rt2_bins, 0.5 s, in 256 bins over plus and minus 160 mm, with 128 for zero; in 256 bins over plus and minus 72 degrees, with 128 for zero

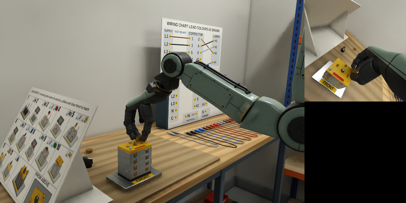R 462 261 141, 0 0 -100, 89 46 0, 16, tips 19 39 148, 31 75 149, 8 73 149, -13 51 68. Base. Camera -262 517 399, 91 -37 -19, -38 -93 2

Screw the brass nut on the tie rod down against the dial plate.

0 128 129 128 128 128 62 254 128 128 128 128 128 128 128 128 128 128 128 128 128 128 128
